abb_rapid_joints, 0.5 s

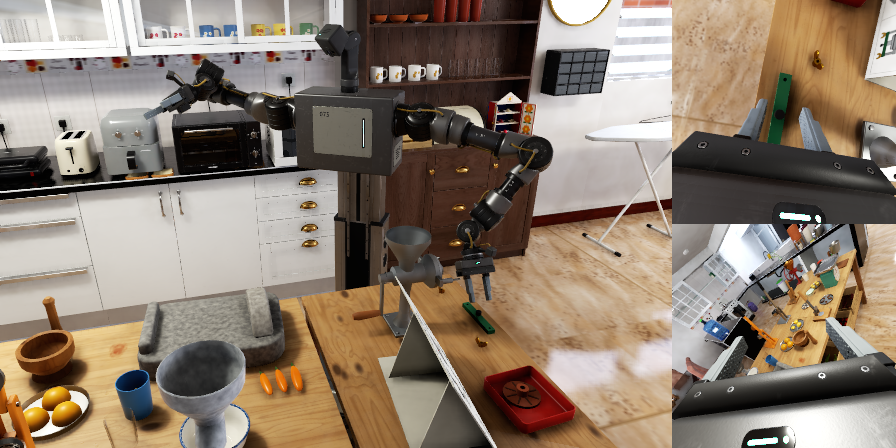R joints 72 112 -35 144 -58 -26 -17, 407 -541 614, 95 -24 -21, -31 -86 -41, 110. L joints 49 81 -112 120 3 -56 -59, 345 523 80, 48 30 -82, 56 -83 2, 46. Torso joints 868. Base. Camera 1742 550 926, -86 -31 -41, -33 94 -1
T_ROB_R: MoveAbsJ [71.9,111.6,-34.6,143.6,-57.5,-26.0,-16.7], vmax, fine, tool0;
T_ROB_R: g_MoveTo 110.0;
T_ROB_L: MoveAbsJ [49.3,80.8,-112.2,119.8,3.2,-55.8,-59.0], vmax, fine, tool0;
T_ROB_L: g_MoveTo 45.8;
Set_torso [868.2];
Set_base [0.0,0.0,0.0];

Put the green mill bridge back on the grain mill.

T_ROB_R: MoveAbsJ [71.8,111.5,-34.6,143.6,-57.6,-26.1,-16.7], vmax, fine, tool0;
T_ROB_L: MoveAbsJ [47.5,77.9,-113.4,116.8,7.0,-56.6,-60.2], vmax, fine, tool0;
Set_base [0.0,0.1,0.0];
